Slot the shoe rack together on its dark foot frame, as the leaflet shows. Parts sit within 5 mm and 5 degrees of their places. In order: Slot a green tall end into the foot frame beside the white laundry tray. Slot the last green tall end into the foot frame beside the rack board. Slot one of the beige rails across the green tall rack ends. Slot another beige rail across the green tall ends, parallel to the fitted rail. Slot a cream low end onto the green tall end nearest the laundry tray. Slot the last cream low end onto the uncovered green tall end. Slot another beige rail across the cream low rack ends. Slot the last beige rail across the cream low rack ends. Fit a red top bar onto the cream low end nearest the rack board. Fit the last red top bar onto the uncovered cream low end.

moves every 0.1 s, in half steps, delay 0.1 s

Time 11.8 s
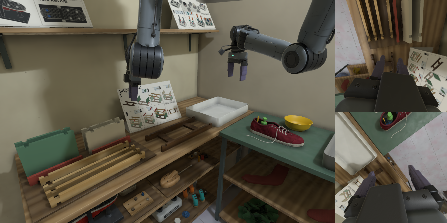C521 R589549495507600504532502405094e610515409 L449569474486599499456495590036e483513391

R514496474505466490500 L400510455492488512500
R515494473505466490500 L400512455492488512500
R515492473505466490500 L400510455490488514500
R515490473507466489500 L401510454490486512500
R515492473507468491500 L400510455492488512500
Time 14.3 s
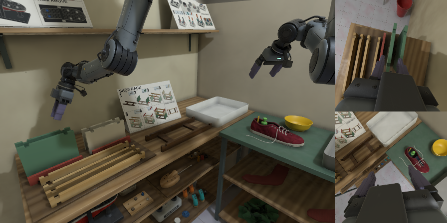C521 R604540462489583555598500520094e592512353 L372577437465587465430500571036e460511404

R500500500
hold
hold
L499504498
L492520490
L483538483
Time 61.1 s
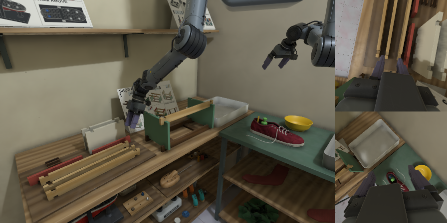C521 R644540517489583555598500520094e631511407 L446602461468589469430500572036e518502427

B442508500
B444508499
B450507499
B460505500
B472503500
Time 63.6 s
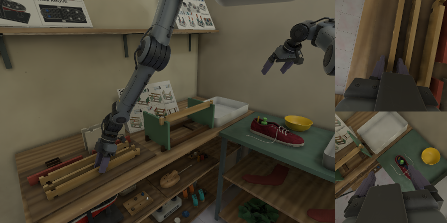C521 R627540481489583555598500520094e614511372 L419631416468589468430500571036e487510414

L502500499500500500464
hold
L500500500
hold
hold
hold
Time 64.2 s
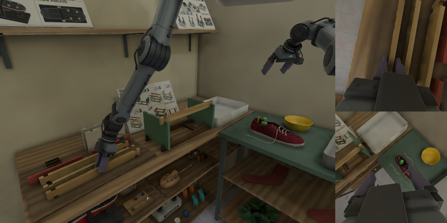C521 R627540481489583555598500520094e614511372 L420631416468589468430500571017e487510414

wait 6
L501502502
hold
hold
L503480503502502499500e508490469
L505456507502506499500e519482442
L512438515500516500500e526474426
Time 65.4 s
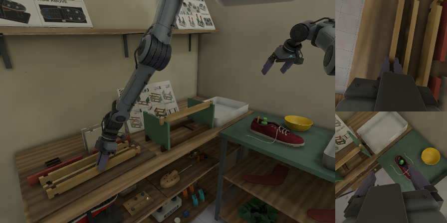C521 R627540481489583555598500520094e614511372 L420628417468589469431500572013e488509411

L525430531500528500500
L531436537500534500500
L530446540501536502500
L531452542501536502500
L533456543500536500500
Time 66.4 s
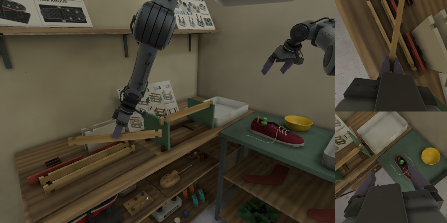C521 R627540481489583555598500520094e614511372 L437600438455589495489500599013e491491382

L533468543500536500500
L533470543500536500500
L534472545500538500500
L532472546500536500500e467478497
L533476547500536500500e465482503
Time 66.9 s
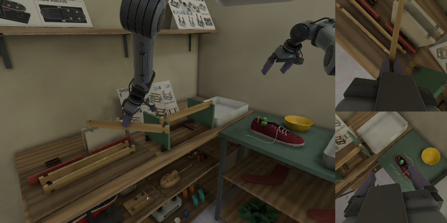C521 R627540481489583555598500520094e614511372 L446592451456589511525500597013e485483379

L533480547500536500500e469486508
L533484547500536500500e469488509
L533488547500538500500
L532490550500538500500
L534490549500536500500
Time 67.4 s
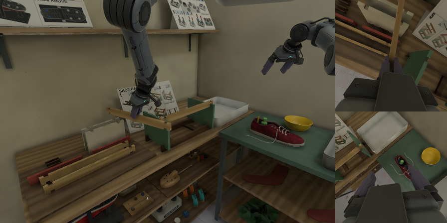C521 R627540481489583555598500520094e614511372 L455587464463589526558500582013e476480381

L534488549502536499500
L533486547502536499500
L534484545500536500500
L535480547500536500500e459492528
L535480549499536498500
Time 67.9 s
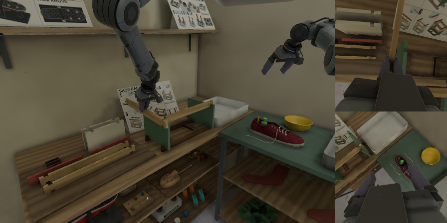C521 R627540481489583555598500520094e614511372 L465584478474589538582500557013e467479386

L533480547500538500500
L535480549500538500500
L537486546500536500500
L534488545500536500500
L535494542500536500500
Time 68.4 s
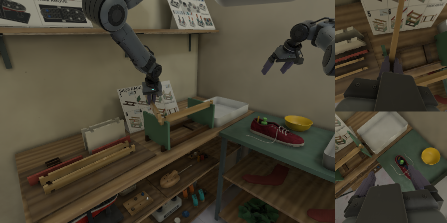C521 R627540481489583555598500520094e614512372 L475579491489589544597500524013e457478396

L533496543500536500500
L533500541500538500500
L533502541500538500500
L534504539499536498500e475504559
L534506539499536498500e478504560
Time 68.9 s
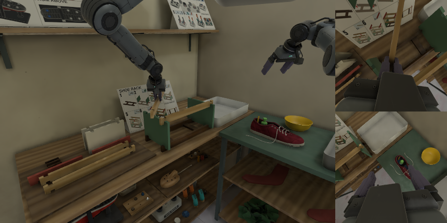C521 R627540481489583555598500520094e614512372 L484579503505589545599500487013e450479409

L534506539500536500500e484506559
L533506537500536500500
L533508537500538500500
L533510537500538500500
L533510537500536500500
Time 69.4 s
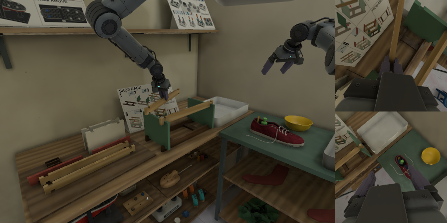C521 R627540481489583555598500520094e614511371 L493581513521589540588500453013e445481426

L532512535500536500500
L530512534500534500500
L526514529500530500500
L520514520500522500500
L514512514500514500500
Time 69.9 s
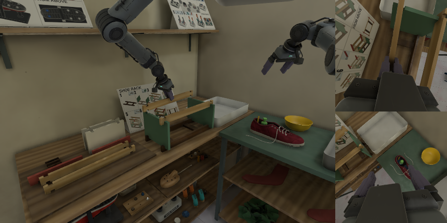C521 R627540481489583555598500520094e614511371 L502585522533589531569500428013e446485442

L505508507
L501502502500502500500
L500500500
hold
hold
hold
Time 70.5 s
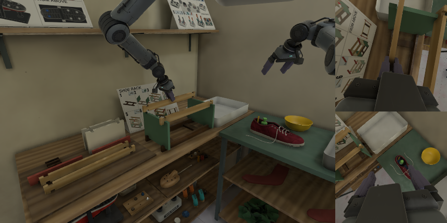C521 R627540481489583555598500520094e614511371 L503587524534589530565500424013e448487445

L500508500
L500520500
L501522502
L500522500
L500520500
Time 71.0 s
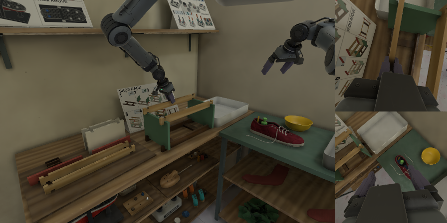C521 R627540481489583555598500520094e614511371 L503591524535589530565500424013e449489446

L500518500
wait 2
L499504498
hold
L499504498500500500522
hold
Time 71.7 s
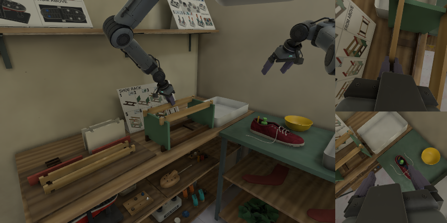C521 R627540481489583555598500520094e614511371 L503594524534589530565500424013e451491446

hold
hold
hold
hold
L501496502
L500480500
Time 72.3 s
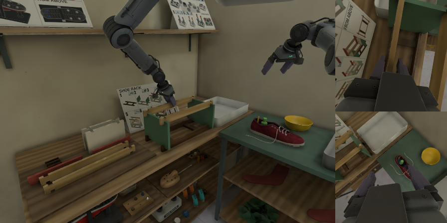C521 R627540481489583555598500520094e614511371 L503594524534589530565500424035e451491446

L498466501500498500500
L493470498500490500500
L491478499500484500500
L487484494500476500500
L483486496500468500500
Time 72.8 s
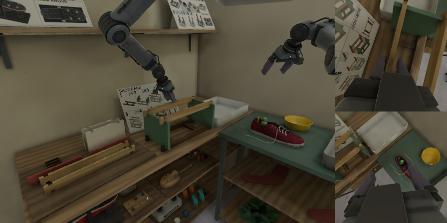C521 R627540481489583555598500520094e614511371 L501587524531589533572500431035e448488443

L480488493500466500500
L481488494500464500500
L480488493500464500500
L478490493500464500500
L478492491500464500500
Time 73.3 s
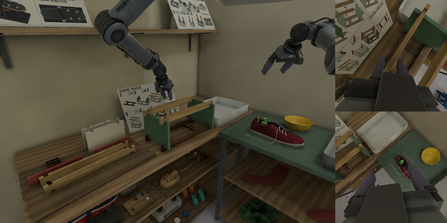C521 R627540481489583555598500520094e614511371 L496584521519589541591500459035e449488433

L478492491500464500500
L478490491500464500500
L478492491500464500500
L476492492502464499500
L475494490501464502500
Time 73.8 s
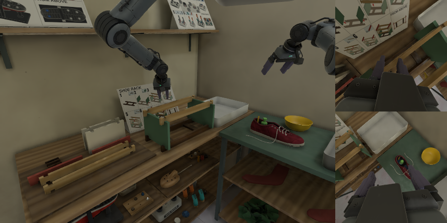C521 R627540481489583555598500520094e614511371 L489581519504589545600500493035e452490424

L474494488501464502500e514508475
L472496489500464500500e513508478
L470498488500464500500e518510478
L472498487500464500500e519510478
L469498486500464500500e518510480
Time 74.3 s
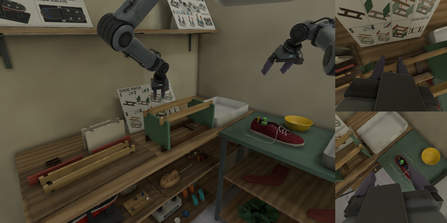C521 R627540481489583555598500520094e614512372 L482580516487589544596500528035e457492417

L467498487500464500500
L465500486501464502500
L464502484501464502500
L461504483500464500500
L459506481500464500500
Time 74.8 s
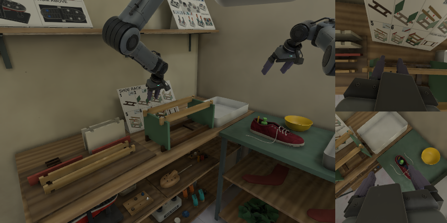C521 R627540481489583555598500520094e614512372 L472580511473589537580500559035e462495412

L456508480500464500500
L454506481500464500500
L455506478501464502500
L455506478501464502500
L458506479500464500500e517510500
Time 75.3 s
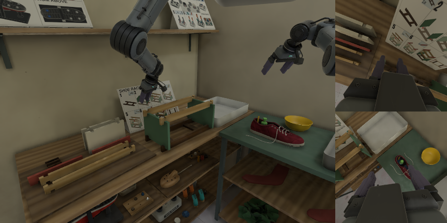C521 R627540481489583555598500520094e614512372 L460582505462589525555500583035e468498409

L459506481500464500500
L459504481500464500500
L460502479500464500500
L463502480500464500500
L463502480499464503500
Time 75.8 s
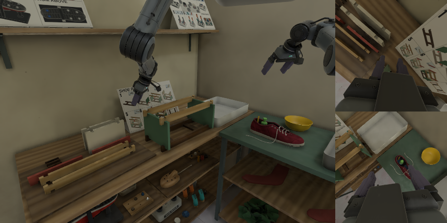C521 R627540481489583555598500520094e614511372 L448583500456589511523499597035e475502409

L464502479499464503500
L463500480500464500500
L464502479500464500500
L465502481500464500500
L463502482500464500500
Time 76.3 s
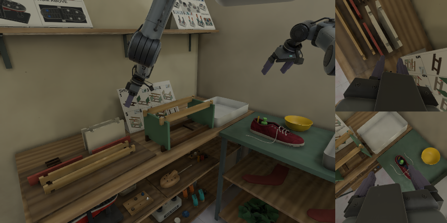C521 R627540481489583555598500520094e614511372 L438584494454589494488500599035e480506412

L463504480498464501500
L463504480498464501500
L463502480501464502500
L464502479501464502500
L464504479500464500500
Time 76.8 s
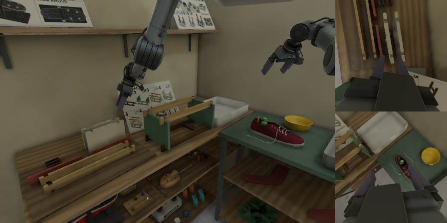C521 R627540481489583555598500520094e614511372 L428585488459589479454500589035e482510419

L466502483500466500500
L473502485498470501500
L479502489498478501500
L486500492500486500500
L492500497
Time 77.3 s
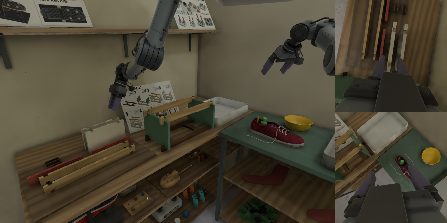C521 R627540481489583555598500520094e614511372 L420585484466588468432501573035e482511427

hold
hold
hold
hold
L493520492
L483542483
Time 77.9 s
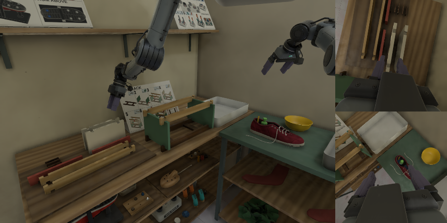C521 R627540481489583555598500520094e614511372 L419586483467588468431500572035e482511427

L478560476500498500500
L474568476501498502500
L474568476e494500524
L476560477e490498523
L480546482e494500524
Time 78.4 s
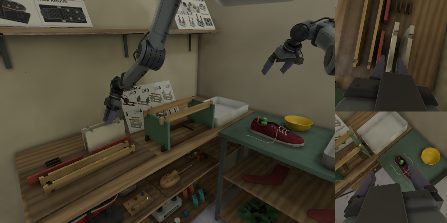C521 R627540481489583555598500520094e614511372 L413603477466588467430500571035e483512433

L488532490
L494516496
hold
L500500500
L499500498500500500464
hold
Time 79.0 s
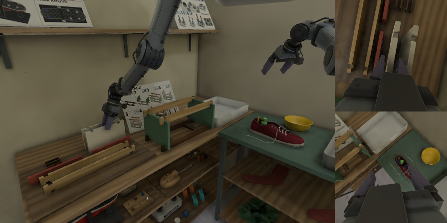C521 R627540481489583555598500520094e614511372 L410609475466588467430500571035e481512438

L500500500
hold
hold
hold
hold
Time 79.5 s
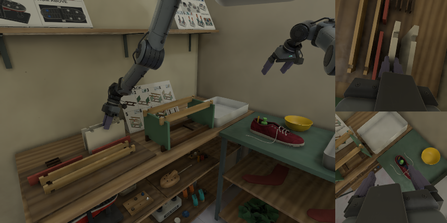C521 R627540481489583555598500520094e614511372 L410609474466588467430500571014e481512438

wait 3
L500480500
L503458501
L509452507500504500500
L519452516500508500500
L537448529498512501500
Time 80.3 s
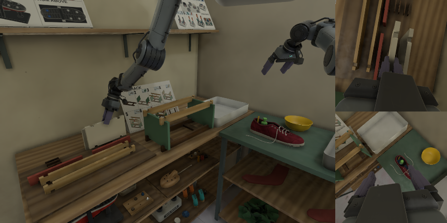C521 R627540481489583555598500520094e614511372 L412601476466588468431500573014e483512432

L550440541498514501500
L559438548500518500500
L562436551500520500500
L567438552500522500500
L565436554500522500500
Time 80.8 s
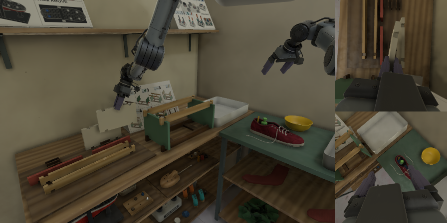C521 R627540481489583555598500520094e614511372 L427584488461588474444500583014e482511423

L565438553500522500500
L565438554500522500500
L569440553500522500500
L570442555500524500500
L572446554500526500500e480496527
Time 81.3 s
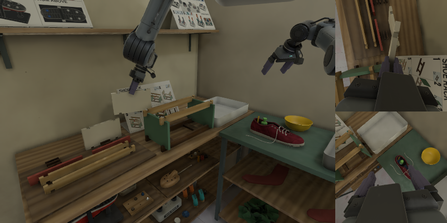C521 R627540481489583555598500520094e614511372 L446567503456588484464499593014e474506422

L574448553500526500500e484498532
L581456551500528500500
L587464549500532500500
L591470543500534500500
L596474539500534500500
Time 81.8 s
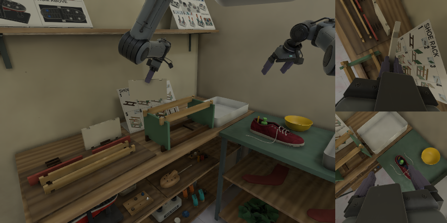C521 R627540481489583555598500520094e614512372 L469555516453588496492500600014e468505431

L597478536499532498500
L598482534499532498500
L600490533500534500500
L602496532500534500500
L604502531500534500500
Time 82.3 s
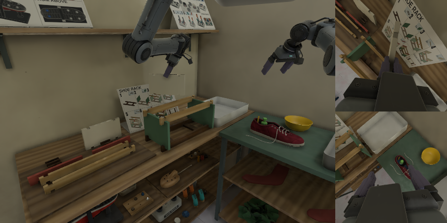C521 R627540481489583555598500520094e614512372 L496550526454588511524500597014e469506445

L603508530499534498500
L602512528499534498500
L602514528500536500500
L602516528502536499500
L602518528499534498500
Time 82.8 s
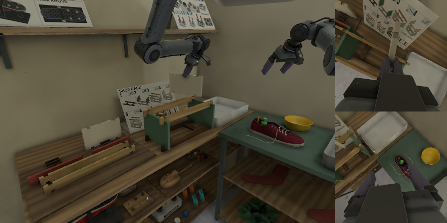C521 R627540481489583555598500520094e614512372 L525553534460588526555501584014e477508460

L595520524499530498500
L585520521499528498500
L559520514500520500500
L538518509500512500500
L517510504500506500500
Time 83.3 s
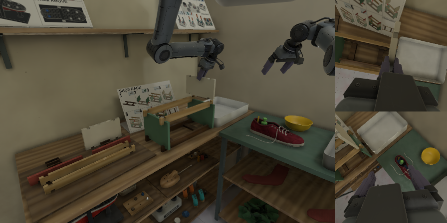C521 R627540481489583555598500520094e614512372 L547559540468588534574501568014e489510471

hold
hold
hold
hold
L499508498502502499500
L499518498
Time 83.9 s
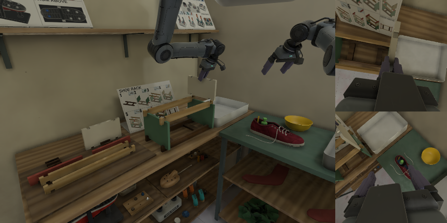C521 R627540481489583555598500520094e614512372 L548560540469588535575500566014e490510472

L499522498
L500520500
L500520500
L500518500
L500510500
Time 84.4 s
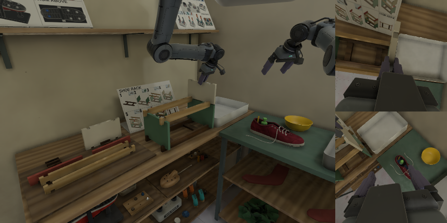C521 R627540481489583555598500520094e614512372 L548566540469588536575500566014e489509472

hold
hold
L499504498500500500522
hold
hold
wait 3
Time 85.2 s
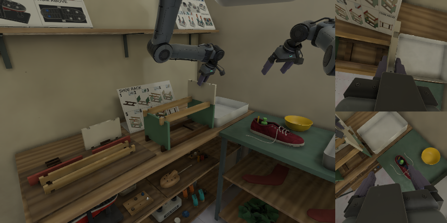C521 R627540481489583555598500520094e614512372 L548567540469588536575500566032e489509472

hold
hold
L500488500
L500470500
L497460499
L493462498500496500500
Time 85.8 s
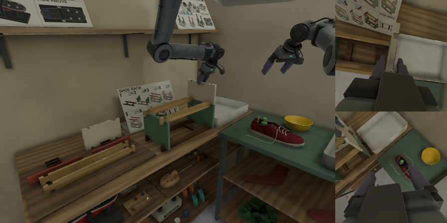C521 R627540481489583555598500520094e614512372 L548564540469588536575500566036e489509472

L476470492500492500500
L455478487500486500500
L432484479500478500500e468500465
L415488472500470500500
L403492468500466500500
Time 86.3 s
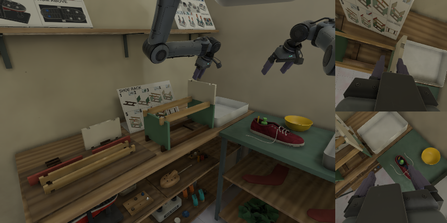C521 R627540481489583555598500520094e614511372 L539556537466588532568499574036e484509466

L398494468501466502500
L398496468501466502500
L400498467498466501500
L400502467498466501500
L401504469501466502500
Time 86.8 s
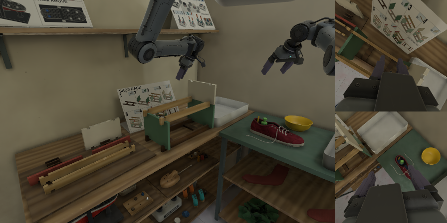C521 R627540481489583555598500520094e614511372 L511555528457588519540500592036e471507452

L401508469501466502500
L403514468501468502500
L404518466500468500500
L404522468500468500500
L405528469499468503500
